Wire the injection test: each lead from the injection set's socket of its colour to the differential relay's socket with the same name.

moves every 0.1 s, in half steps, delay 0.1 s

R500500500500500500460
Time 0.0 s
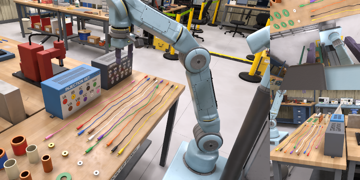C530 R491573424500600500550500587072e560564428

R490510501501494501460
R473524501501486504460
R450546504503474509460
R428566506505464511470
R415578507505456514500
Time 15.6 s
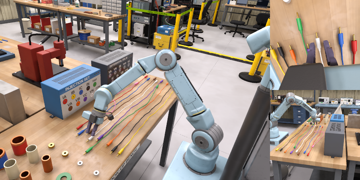C530 R460672431475587458414500551022e540585469

R500512500
R500512500
R501510499
R500510500
R499512501
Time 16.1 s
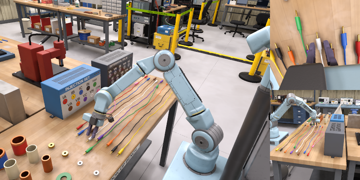C530 R460675431475587457414501551022e539586470

R500512500
R500512500
R500512500
R500512500
R500500500
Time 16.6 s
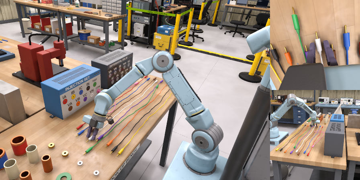C530 R460678431475586457414501551022e538588471

hold
hold
hold
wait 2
R500500500500500500490
R500500500500500500490
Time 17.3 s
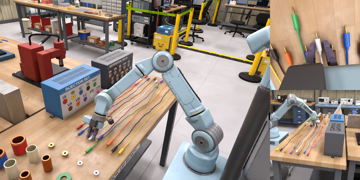C530 R460678431475587457414501551020e538588471

R500500500500500500480
hold
hold
hold
hold
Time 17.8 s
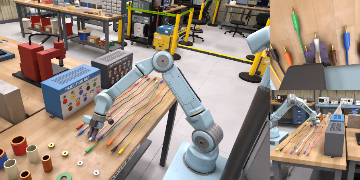C530 R460678431475587457414501551012e538588471

hold
R500478503500502500500
R500452506
R501416513500504500500
R500396520500510500500
R501388538500520500500
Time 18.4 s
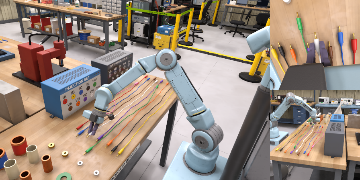C530 R460665433473587458416501554012e546580468

R501404558499530499500
R502446579499542499500
R502490588500552500500
R502514593501554499500
R501518596501554499500
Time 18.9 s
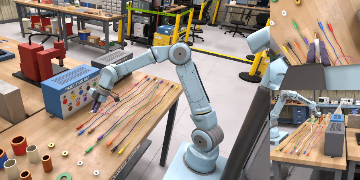C530 R460649452460587470441501581012e556573464

R501522596500554500500
R501522596501556501500
R501520596503556500500
R502518593501554499500
R501520596500554500500
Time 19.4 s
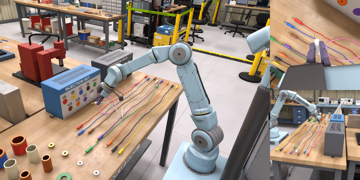C530 R460655478451587494490501599012e554573462

R503522598501556501500
R501524596501556499500
R496528590501552499500
R482542576501546499500
R468550556500536500500
